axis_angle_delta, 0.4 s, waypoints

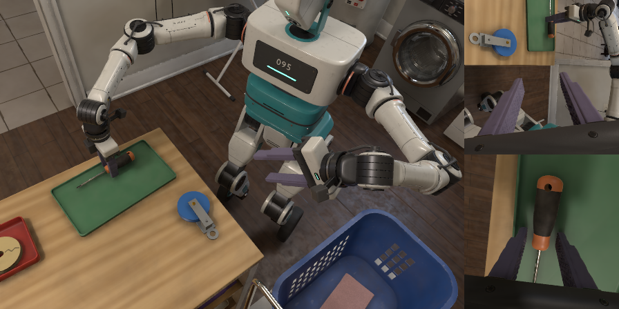R 585 -324 21, 0 0 -100, 22 97 0, 44. L 477 151 337, -1 -76 -65, -1 -65 76, 56. Base. Camera 945 313 999, -53 -29 -79, -58 81 9

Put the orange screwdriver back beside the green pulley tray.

right position: -0.2 0.0 4.0; gripper: 8.4
left position: 0.0 0.0 0.0
base: 0.0 0.0 0.0
